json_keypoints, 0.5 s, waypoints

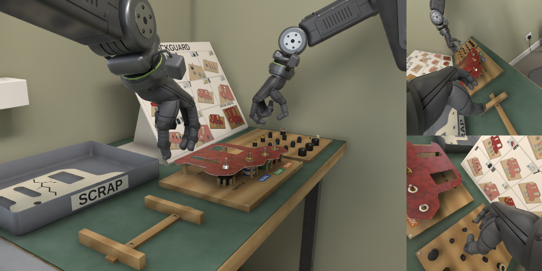R 544 -201 64, -30 -13 -94, 73 60 -32, 16, tips 14 19 91, 14 59 92, 5 36 62, -8 34 55, -18 33 50. L 383 178 108, 0 0 -100, -38 92 0, 40, tips 13 -13 104, 20 -66 105, 6 -65 105, -8 -34 56, -18 -33 50. Base. Camera -68 461 273, 78 -57 -26, -59 -81 1
{"right": {"points": [580.3, -185.3, 176.9, 530.9, -212.2, 69.3, 557.3, -190.6, 57.9], "thumb": [13.8, 19.0, 91.0], "index": [14.2, 59.0, 92.0], "middle": [5.2, 36.3, 62.2], "ring": [-8.2, 33.6, 55.4], "little": [-17.7, 32.8, 50.1]}, "left": {"points": [383.9, 177.9, 227.9, 372.1, 205.5, 107.9, 394.9, 150.2, 107.8], "thumb": [12.8, -13.1, 104.3], "index": [19.6, -65.7, 105.2], "middle": [5.5, -65.3, 104.9], "ring": [-7.9, -33.9, 55.6], "little": [-17.7, -32.6, 50.0]}, "base": [0.0, 0.0, 0.000]}

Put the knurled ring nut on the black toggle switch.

{"right": {"points": [650.1, -318.6, 146.5, 600.5, -328.9, 36.2, 633.8, -320.1, 26.2], "thumb": [13.8, 18.9, 91.0], "index": [14.2, 59.0, 91.9], "middle": [5.2, 36.5, 61.8], "ring": [-8.3, 33.6, 54.7], "little": [-17.6, 32.8, 50.2]}, "left": {"points": [383.9, 177.7, 228.0, 372.1, 205.1, 108.1, 394.8, 150.2, 108.0], "thumb": [13.0, -12.8, 104.3], "index": [19.6, -65.1, 105.2], "middle": [5.0, -66.1, 104.9], "ring": [-8.7, -33.9, 55.8], "little": [-17.5, -32.6, 50.1]}}
